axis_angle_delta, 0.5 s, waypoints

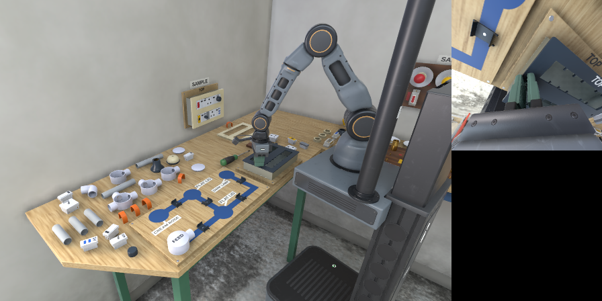R 354 193 68, 0 0 -100, 81 -59 0, 8. Base. Camera -288 922 626, 68 -57 -46, -65 -76 0

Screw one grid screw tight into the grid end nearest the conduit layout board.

position: 0.0 0.0 0.1; rotation: 0.00 0.00 -1.00 3.5; gripper: 2.3
base: 0.0 0.0 0.0
